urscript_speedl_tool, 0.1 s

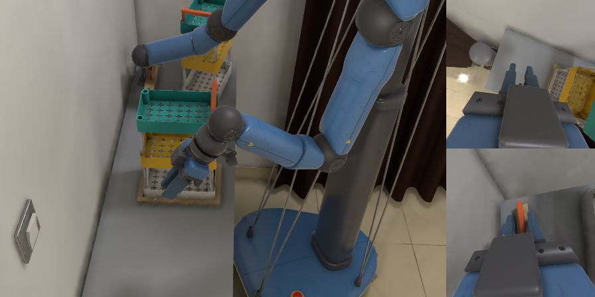R -229 1198 1695, 2 61 79, 100 0 -3, 30. L -96 950 839, -55 83 -9, -15 0 99, 22. Base. Camera 1264, 2 70 72, 100 -3 0

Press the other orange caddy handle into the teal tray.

speedl(in_tool([-0.012, -0.003, 0.006, 0.00, 0.00, 0.00]), a=5) # right
rq_move(174) # right
speedl(in_tool([0.000, 0.000, 0.000, 0.00, 0.00, 0.00]), a=5) # left
rq_move(195) # left
set_base([0.000, 0.000, 0.00])
